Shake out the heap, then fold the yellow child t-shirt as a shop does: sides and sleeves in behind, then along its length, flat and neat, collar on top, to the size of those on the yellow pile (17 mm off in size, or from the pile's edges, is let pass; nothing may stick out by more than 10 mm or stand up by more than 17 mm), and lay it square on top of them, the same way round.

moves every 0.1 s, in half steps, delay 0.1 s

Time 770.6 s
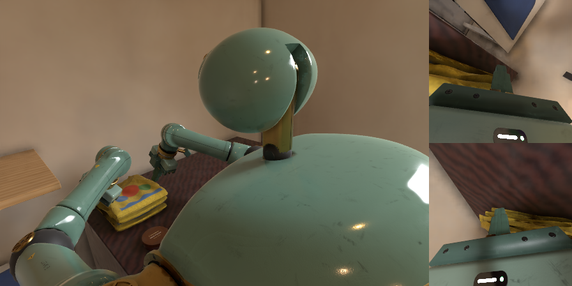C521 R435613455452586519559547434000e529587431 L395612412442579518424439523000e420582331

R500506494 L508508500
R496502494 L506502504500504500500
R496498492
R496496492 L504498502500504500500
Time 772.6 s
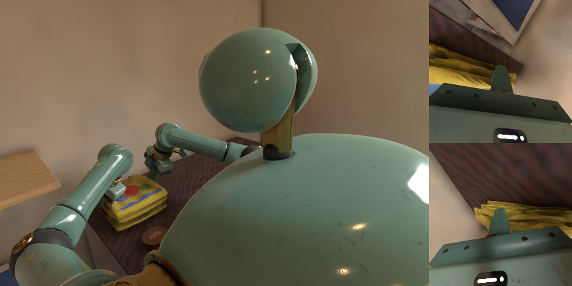C521 R432612450453586518559546434000e526586429 L399611415446581524426441533000e420582331

L504498502500502500500
hold
hold
hold
R506498504 L496498492500494502500
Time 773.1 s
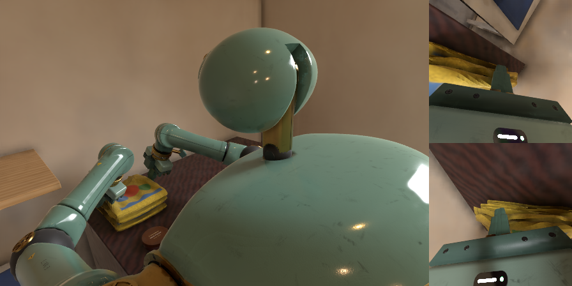C521 R431612450453586518559546434000e526586429 L399611416447581525427441534000e420582331

R512498508 L492498486500490502500
R516500510 L492500484500488502500
R516500510 L492500486502486502500
R514500512 L492498486502486502500
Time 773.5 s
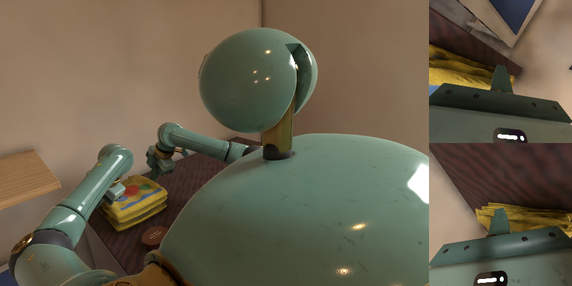C521 R433611452453586518559546434000e527587430 L398611414445580522425440530000e420582331

R516498508498500498500 L496498484500488500500
R524500491494498494500 L507500476498492498500
R533502473492498492500 L523502469498498496500
R539506465490496490500 L531502465498500494500
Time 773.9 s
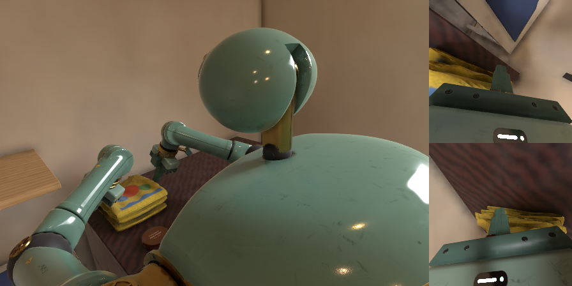C521 R438612452455588516561543433000e530587431 L398611409443581517423441523000e420583330

R541506463490496488500 L531504465498500494500
R539504463490496486500 L531504467498500494500e488506480
R537504463490496488500 L529504467498500494500
R523506475494498492500 L521506477
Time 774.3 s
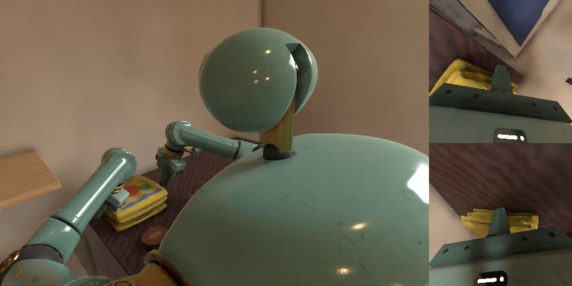C521 R446613444462592508565533432000e535587433 L404612403446583517421444524000e417586326

R510510486 L514510492
R498508492498500498500 L508508502
R496502492 L506502504498502500500
R496498492 L504498502500504500500
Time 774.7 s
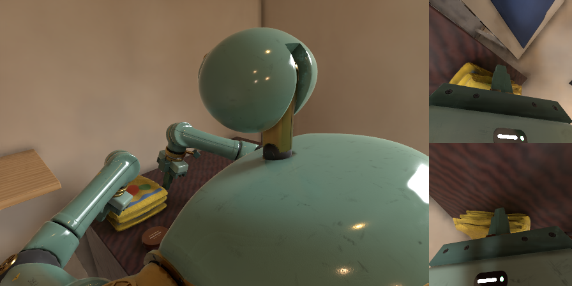C521 R447615442464593506566530432000e536588434 L407614401448584516420445524000e417587324

R496496494 L504496502500504500500
R494498494 L504498504500504500500
R494498494 L504498506
R496498494 L506498504500504500500
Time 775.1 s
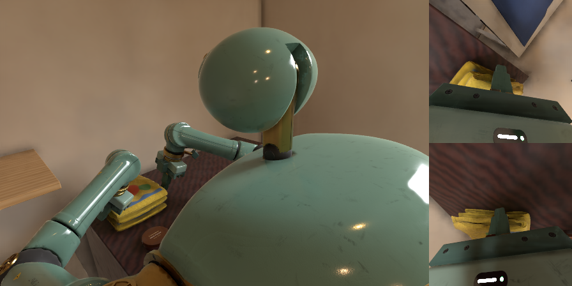C521 R446615440464593506567530432000e535588433 L408614402448584518421445527000e417587325

R496498494
R496496494 L504496502500504498500
R498492496 L502494504500504498500
R498490496 L504492504500506498500
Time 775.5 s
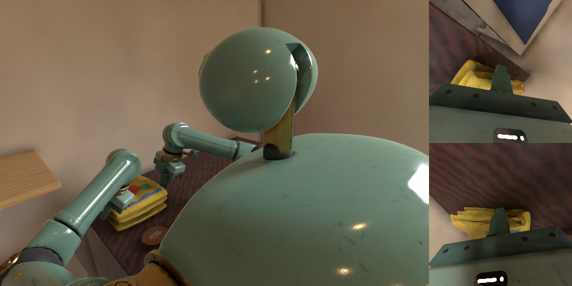C521 R445614439464593506566530432000e534587433 L408613403449584519421446529000e417586325

R498492496 L504492502
R498492496 L504492502500504498500
R498492496 L504494502500506498500
R498494496 L504494502500506500500
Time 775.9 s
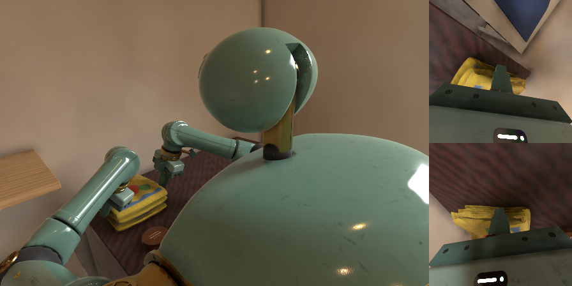C521 R445612439464593506566530432000e533586433 L409612403451585520422447532000e417586325

R498496496 L502496502500504500500
R496498496 L502498504500504500500
R498498496 L504498504500504500500
hold
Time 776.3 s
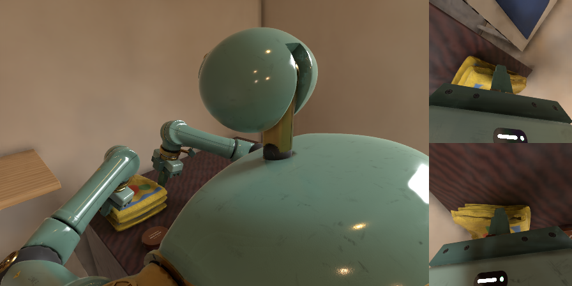C521 R444612438464593506566530432000e532586433 L410611404452585522423447535000e417586325

R500498498
hold
hold
R506498504 L496498494500496500500
R512498508 L494498490500494502500
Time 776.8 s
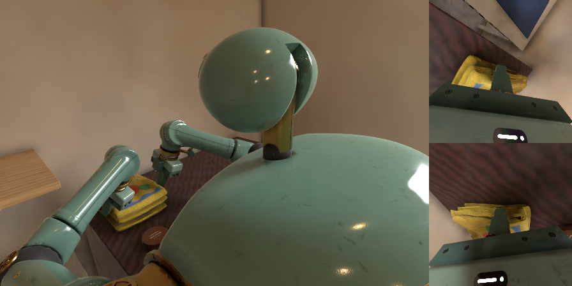C521 R444612438464593506566530432000e532586433 L410611404452585522423447535000e417586325

R514498512 L492498488500492502500
R512498512 L490498488500490502500
R512498512 L490498488500490502500
R512496510 L492496488500492502500
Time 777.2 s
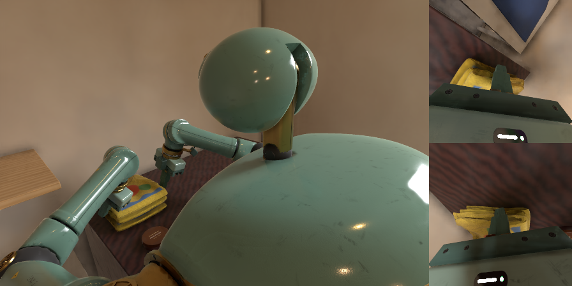C521 R446612440464593506567530432000e534586434 L408611402450584520422446531000e416585325

R508482504502500498500 L498482492500498500500
R502468498506500498500 L502468496500504498500
R500460494506500498500 L502460498500506496500
R500460494506500496500 L504462498500508496500
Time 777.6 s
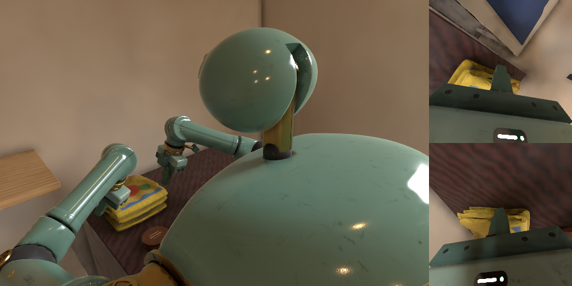C521 R448610442465593507567530432000e535584435 L407609401449584518421446529000e415583324

R498460496506500496500 L504460500498508498500
R498462498506500498500 L504464500498508498500
R500476498 L502476500
hold
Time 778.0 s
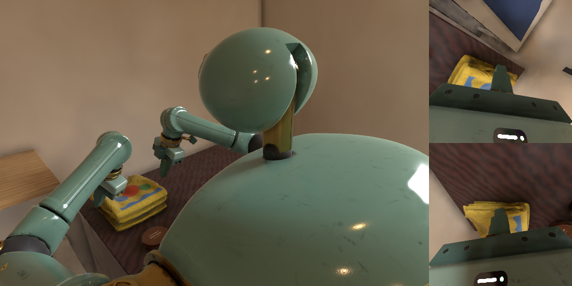C521 R447601441467594511567532433000e532578435 L408600401452585521422448534000e414579324

hold
hold
R490482484506500498540 L512482510498512496540
R479464472510500496540 L527466521496524492540
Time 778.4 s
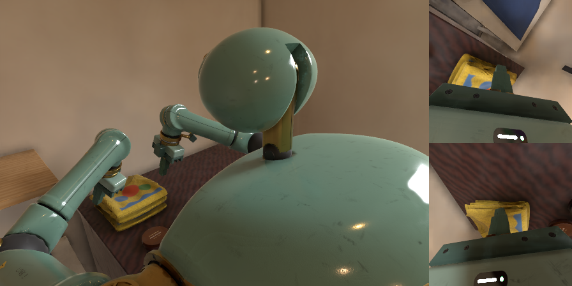C521 R447600441467594512567532434000e532577435 L408599401453586521422448535000e414578324

R473454465514500494540 L533458525494528490540
R473458465514502494540 L533462525494528490540
R471458465514502496540 L533460527494528490540
R473460469512500496540 L531462525496528492536e519484526
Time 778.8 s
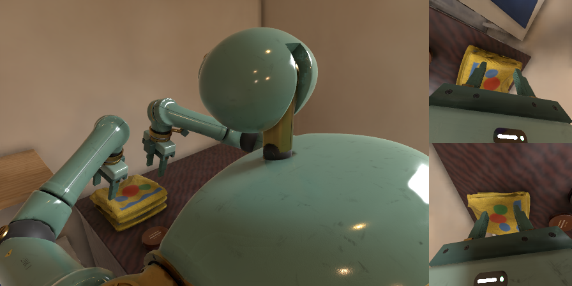C521 R442592434470593520568535436068e524569433 L413592406462589525426455550074e416573329

R484472480508500498530 L520474516498518496500
hold
hold
hold
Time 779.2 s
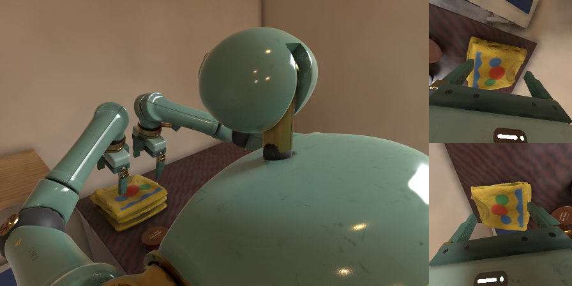C521 R439586430472593526569538438110e519564430 L418587409469591527432459561110e419571332

R486506514500498502460 L478506513502492504460
R471512531502496504460 L457514525506484508460
R461518543504494504460 L447520531506482510460
R463518543504494504460 L447520531508482510460
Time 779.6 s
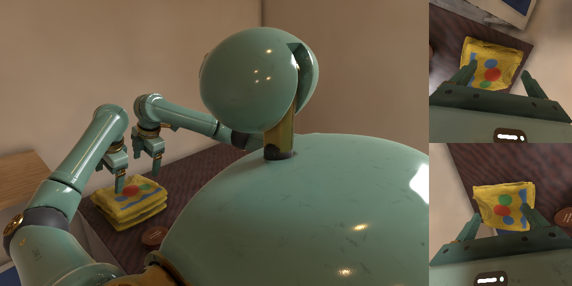C521 R436588433471592525569539439075e518566429 L413588412466590527430456556081e420572334

R465516541504494506460 L447518529508480512460
R463516543506496506460 L449518529508480512460
R463518543506496506500 L447518531508480512470
R463518541506496506500 L449518529508482512500
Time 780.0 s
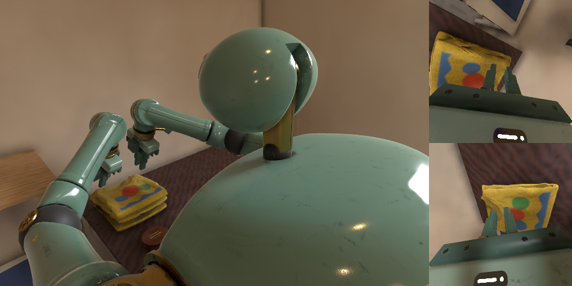C521 R428591442467591527570542443001e513568425 L402593418456586525426449544019e424573337

R473518531504498506500 L461518523506488510500
R482516520504498506500 L472518517504496506500
R486518516 L478520515504500504500
R486518516504500504500 L480522514504500504500
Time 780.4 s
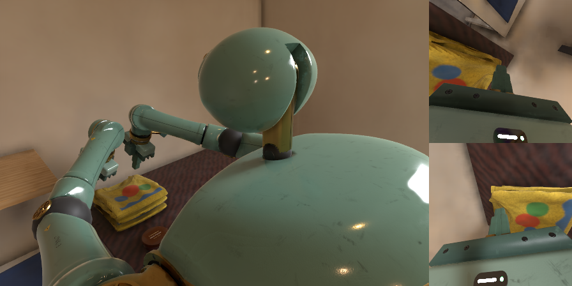C521 R422596449464589528570546445000e510568422 L393597423449583524426444536000e427571340

R486520514 L480522512502498504500
R488520514502500504500 L478522513502498504500
R488520516502500504500 L480520512502500504500
R488518514502500504500 L482520512502500504500
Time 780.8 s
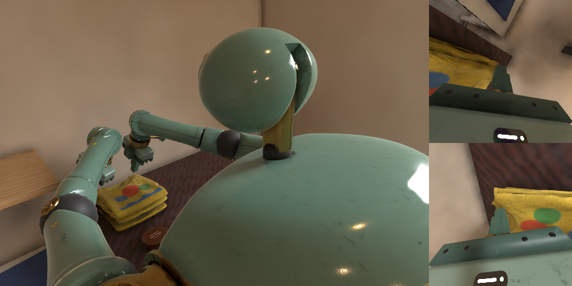C521 R419600452462588530569548446000e508569420 L389602426447581524427441534000e429571342

R492518508 L488518508
R498518502 L496516504
R502516500 L502516500
R502516498 L500516500
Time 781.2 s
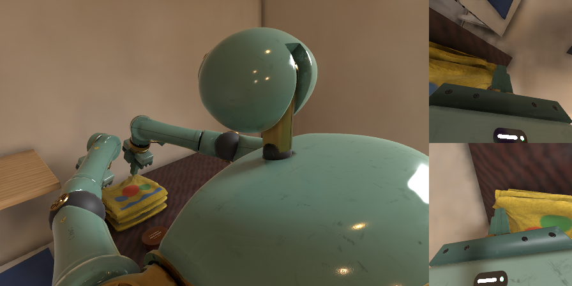C521 R417604454461587530569550447000e507570419 L386606428445580525428440534000e432571344

R502516498 L500516500
R500516498 L502516500
R500512500 L502512500
R500508498 L500506500
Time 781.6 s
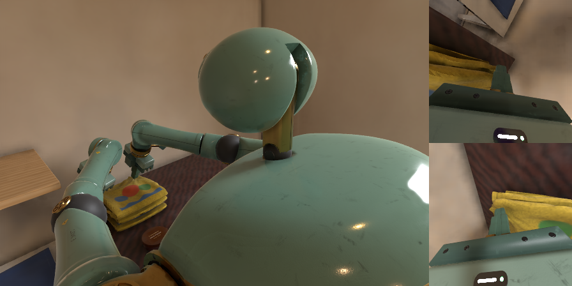C521 R417608454461587530568550447000e508573419 L386610429445580525428440534000e432572344

R502504498 L502504500
R502504500 L502504500
R502506500 L502504500
R500506498 L500504500
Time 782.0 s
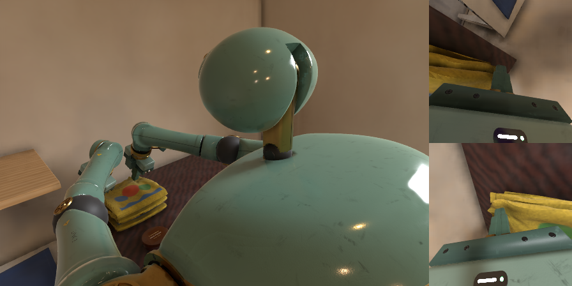C521 R417609454461587531568550447000e508573419 L386612429445580525428440534000e433573344

hold
hold
hold
L502504500
L504504502500502500500
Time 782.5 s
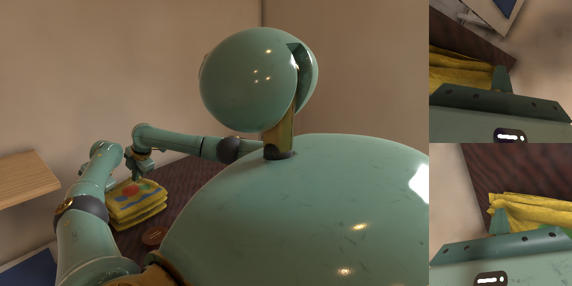C521 R417610454461587531568550447000e508574419 L386612429445580525428440534000e433573344

L506502504500504500500
L506502506
L508504506500504498500
L508504506
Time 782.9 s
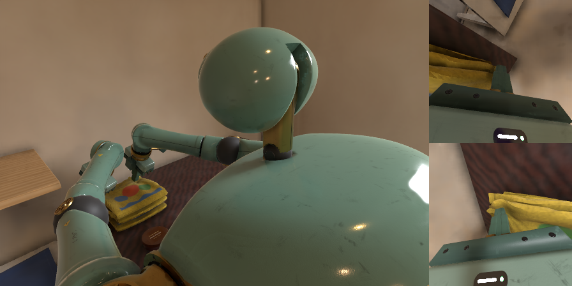C521 R417610454461587531568550447000e508574419 L387612430445579526429439535000e433573344

L506502504500504500500
L508502506500504500500
L508504506500504500500
L508502506500504498500
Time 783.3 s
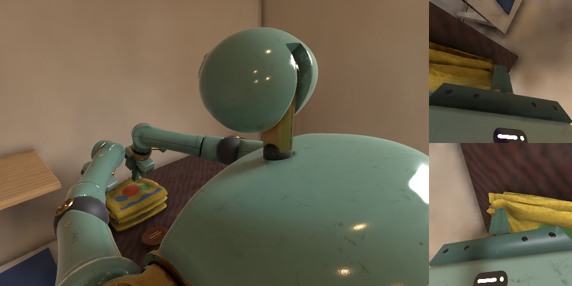C521 R417610454461587531568550447000e508574419 L388612430446579528430439536000e433573344

L508504506500504498500
L508504506500504498500
hold
hold
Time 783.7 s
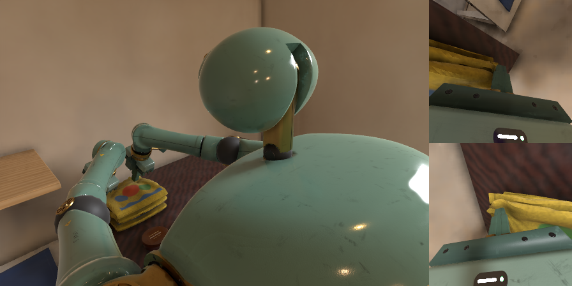C521 R417610454461587531568550447000e508574419 L389612431447580529430439538000e433573345

hold
L504502502
L506502504
hold
L506502504
hold
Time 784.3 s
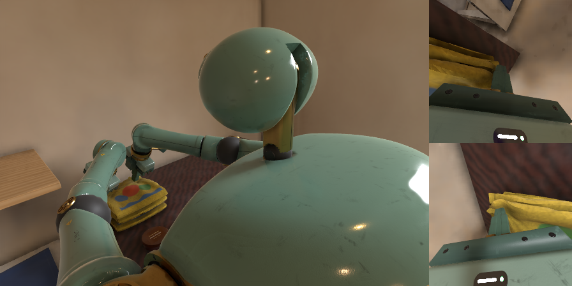C521 R417610454461587531568550447000e508574419 L389612432447580529430439538000e434573345

L504502502
hold
hold
R500494500 L502498500
R500488500 L502492500
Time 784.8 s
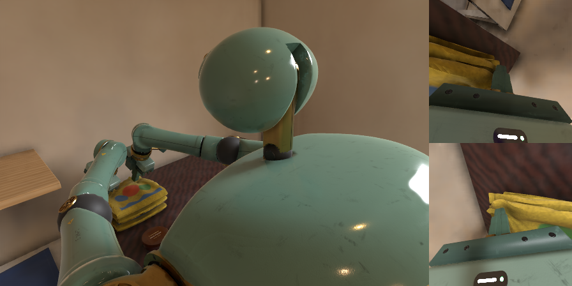C521 R417610454461587531568550447000e508574419 L390612432447580529430439538000e434573345

R500482500 L500486500
R502480500 L500482498
R502476498 L502478496
R504474498 L504472494
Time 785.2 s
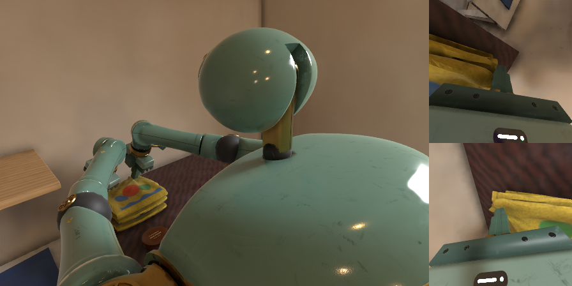C521 R417607454461587530568550447000e508572419 L390610432447580529430440538000e434572345

R504474496 L504470494498500498500
R504474496 L504470494
R504474496 L506470494
R502474496 L504470494
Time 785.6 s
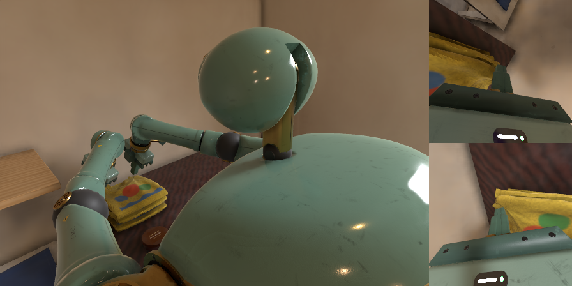C521 R418602454461587531568550447000e508570420 L390604431448580529429441539000e433570345

R502484498 L502480494
hold
hold
hold
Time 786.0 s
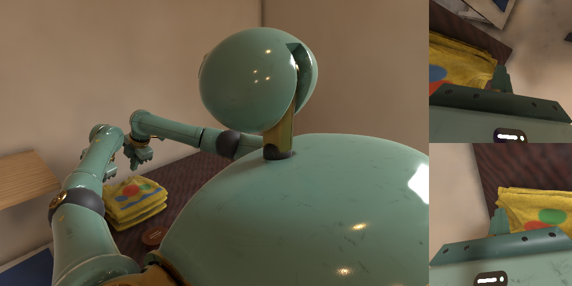C521 R418599453461587531568550447000e508569420 L391600430448580529429441539000e432569344

R518488480500502498540 L522490483498506496540
R533478461498504496540 L543478467494510492540e465516473
R541474455496504494540 L551472459494512490540
R541474455494504494540 L553474459492512490540
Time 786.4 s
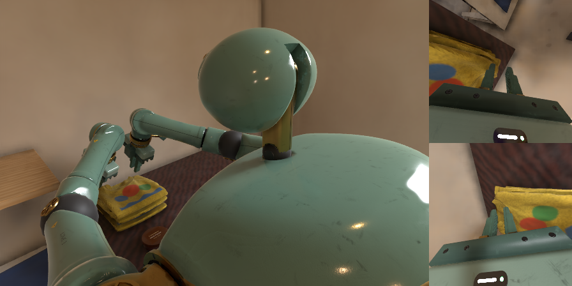C521 R421597450462587531568549445030e510570422 L395598427451582529429443542038e428571341

R541476455494504492540 L551476459492512490540
R541476455494504492540 L553472459492512490533
R541474453494504492530 L553472457492512488500
R541474455494504492500 L553474459492512488500
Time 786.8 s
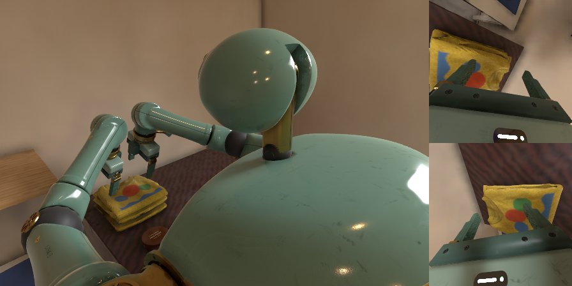C521 R429592441467590528569544442108e515571426 L405593419459587529430450551110e423574336

R541476455494504492500 L551474459492512490500
R539478457494504494500 L549474461492512490500
R525484471 L531484473
L514494490
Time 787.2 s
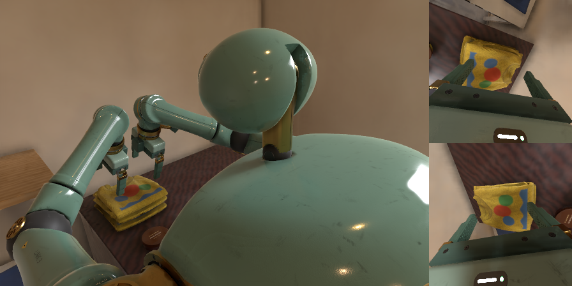C521 R437587431471592526569539438110e518567429 L416587411468590528432457560110e420573333

hold
R500500500500500498500
R502498498
hold
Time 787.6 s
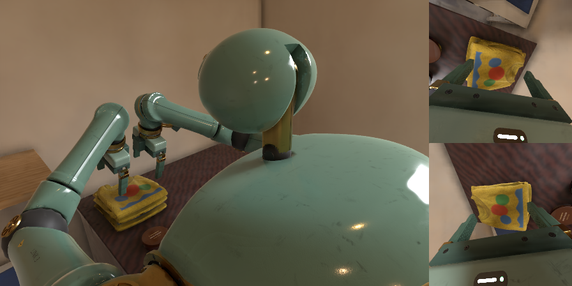C521 R438587430472593525569537438110e518566429 L417587410469591527432459561110e419572333

hold
hold
R484508510500494500460 L480510506504490504460
R466518521500488500460 L460520513506480510460
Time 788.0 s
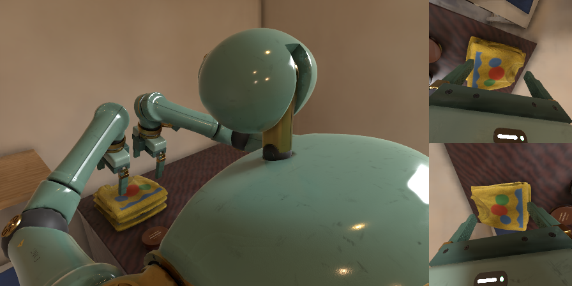C521 R439587430472593525569537438110e518566429 L417587410469591527432459561110e419572333

R457524525500484500460 L452528517508476512460
R457524525500482500460 L452526517508476512460
R459522523500484502460 L452524517508474514460
R463524523500486502466 L454524517508476514463
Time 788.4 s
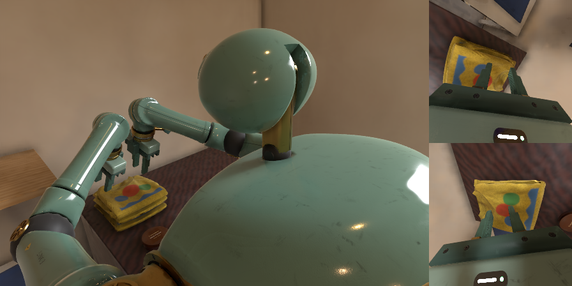C521 R431591435471593522575537445034e513569425 L408592413459588526426452547037e421575334

R470526519500488500500 L464528515506484510500
R480524512 L476530511504492506500
R484524506500496500500 L482530506
R486524506500496498500 L482530506502500504500
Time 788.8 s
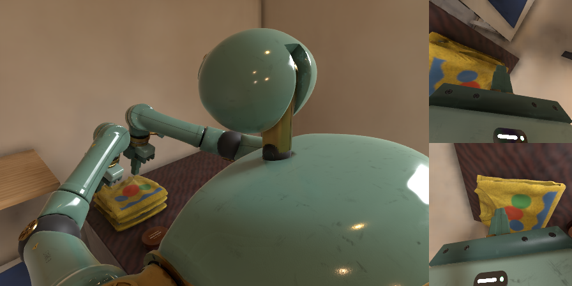C521 R424597439470593519580536452000e509570421 L400599416450583523425445536000e423577335

R486524506 L482530506502500504500
R488522506498498498500 L484530506502498504500
R494522502 L490524504502498502500
R498518500 L498520504
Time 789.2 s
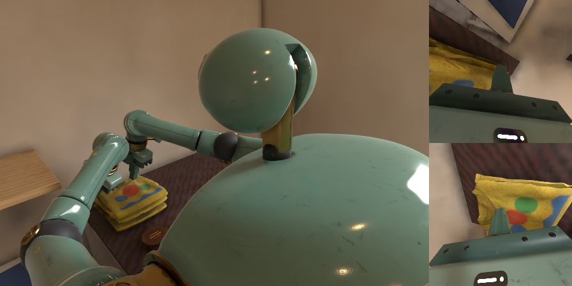C521 R421602440471594517582533453000e506570418 L396605418448582524426443534000e423579335

R500518500 L502516502
R500518498 L502516500
R502520498 L502516500
R502518500 L502516500
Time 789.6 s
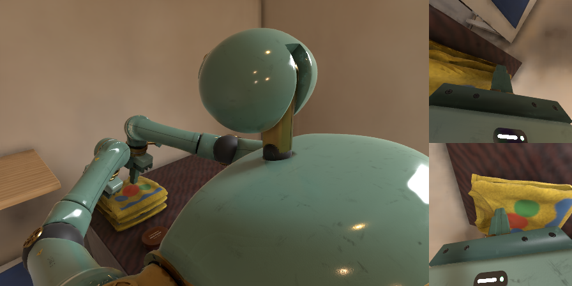C521 R421606440471594517582534453000e506572417 L396609418448582524426442534000e423581335

R502514500 L502510500
R500510498 L502506500
R500506498 L502504500
R500506498 L502506500
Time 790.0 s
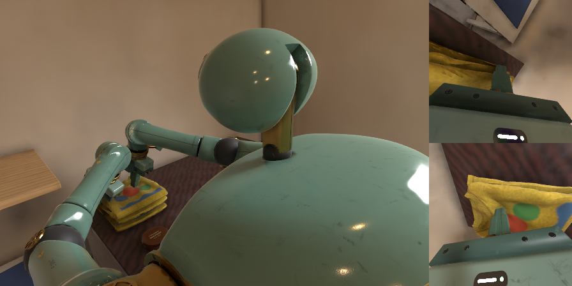C521 R421609440471594517581534453000e506574417 L397611418448582524426442534000e424582334

R502506500
R502506500 L502504500
hold
L500504500
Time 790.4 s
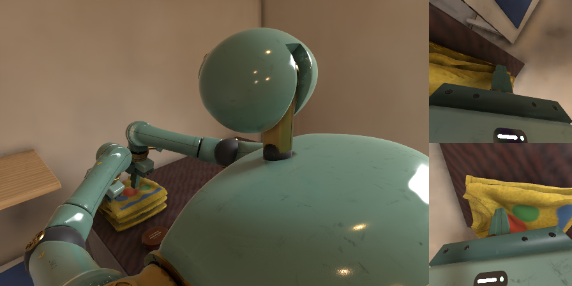C521 R421610440471594517581534453000e506575417 L397612419447582524426442534000e424583334

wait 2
L502504502
L506504504500502500500
L506504506500504500500
L506504506500504498500
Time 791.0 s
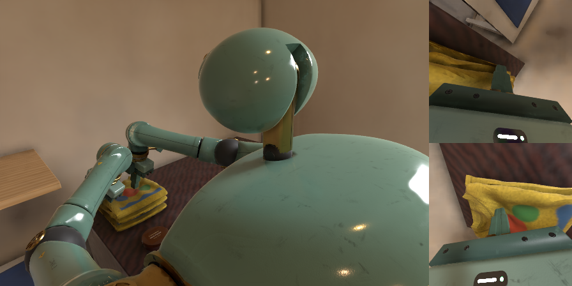C521 R421610440471594517581534453000e506575417 L397612419447581525426442534000e424583334

L508504506500504498500
L508504506
L508504506498504500500
L508504506
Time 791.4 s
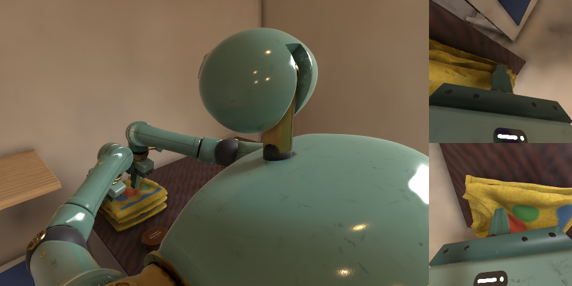C521 R421610440471594517581534453000e506575417 L398612420448581526427442536000e424583335

L508504508500504498500
L508504506
L506504504
hold
